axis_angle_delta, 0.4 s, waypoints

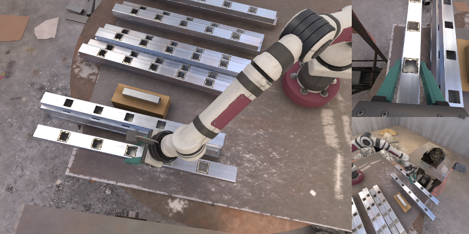R 333 -524 120, -7 -63 -77, -100 10 0, 40. Camera 513 -358 815, -39 -8 -92, -13 99 -3

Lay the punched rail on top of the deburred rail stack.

position: -6.8 -1.9 2.4; rotation: -0.82 0.28 -0.50 0.6; gripper: 3.0
